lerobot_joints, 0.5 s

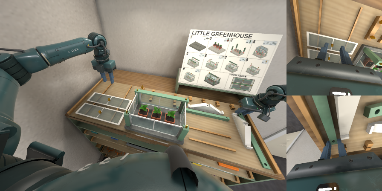R joints 91 53 -114 69 -85 55 15, 585 -415 26, 26 0 -97, -1 100 0, 21. L joints 92 55 -89 84 -89 93 -152, 515 349 146, 0 0 -100, 0 -100 0, 38. Torso joints 409. Base. Camera 108 23 491, 69 20 -70, 27 -96 0
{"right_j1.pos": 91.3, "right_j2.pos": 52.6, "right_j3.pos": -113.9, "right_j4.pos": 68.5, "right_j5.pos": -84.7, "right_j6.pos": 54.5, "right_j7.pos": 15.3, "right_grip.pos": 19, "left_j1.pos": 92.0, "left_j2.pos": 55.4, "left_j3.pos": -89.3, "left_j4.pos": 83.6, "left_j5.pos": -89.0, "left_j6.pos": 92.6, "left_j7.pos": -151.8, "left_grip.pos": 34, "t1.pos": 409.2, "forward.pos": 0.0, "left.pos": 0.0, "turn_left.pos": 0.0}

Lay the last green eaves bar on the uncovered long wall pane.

{"right_j1.pos": 101.8, "right_j2.pos": 55.6, "right_j3.pos": -115.6, "right_j4.pos": 76.6, "right_j5.pos": -85.7, "right_j6.pos": 62.3, "right_j7.pos": 23.1, "right_grip.pos": 0, "left_j1.pos": 92.0, "left_j2.pos": 55.4, "left_j3.pos": -89.3, "left_j4.pos": 83.6, "left_j5.pos": -89.0, "left_j6.pos": 92.6, "left_j7.pos": -151.8, "left_grip.pos": 34, "t1.pos": 409.1, "forward.pos": -0.1, "left.pos": 0.1, "turn_left.pos": 0.0}
